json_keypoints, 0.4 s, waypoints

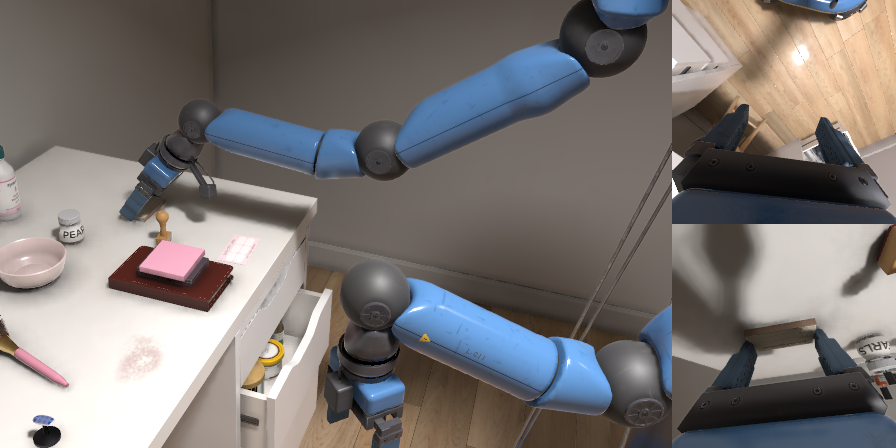R 611 -721 19, 41 -40 -82, 70 71 0, 81. L 531 -45 17, 0 0 -100, 0 100 0, 94. Camera 889 472 700, -43 -74 -51, -88 47 6
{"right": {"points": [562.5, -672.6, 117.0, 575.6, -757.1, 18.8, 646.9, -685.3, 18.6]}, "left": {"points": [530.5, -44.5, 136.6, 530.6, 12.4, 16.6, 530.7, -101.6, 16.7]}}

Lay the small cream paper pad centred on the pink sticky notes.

{"right": {"points": [563.1, -661.5, 178.3, 578.2, -743.9, 80.1, 645.3, -676.4, 79.9]}, "left": {"points": [530.5, -44.6, 136.6, 530.6, 12.4, 16.6, 530.6, -101.6, 16.7]}}
